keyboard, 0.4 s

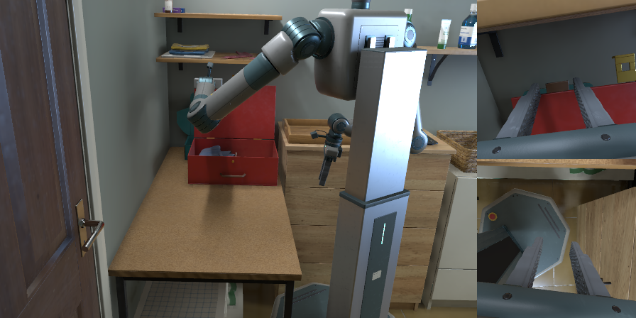R 372 679 1641, -15 99 8, 16 -6 99, 44. L -129 343 2066, 2 10 99, 100 -1 -1, 54. Base. Camera 1548, 1 34 94, 100 -2 0

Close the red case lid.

L> d1 f1 w16
